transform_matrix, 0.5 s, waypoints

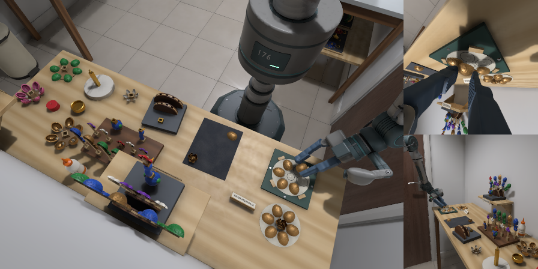R 536 266 52, 58 -50 -65, 70 71 8, 27. Base. Camera 872 79 699, -40 -20 -89, -49 87 3
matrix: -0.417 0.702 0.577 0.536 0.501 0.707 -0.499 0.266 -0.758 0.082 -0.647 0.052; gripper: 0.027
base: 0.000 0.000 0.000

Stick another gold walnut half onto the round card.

matrix: -0.418 0.703 0.576 0.533 0.500 0.707 -0.500 0.267 -0.759 0.079 -0.647 0.030; gripper: 0.020
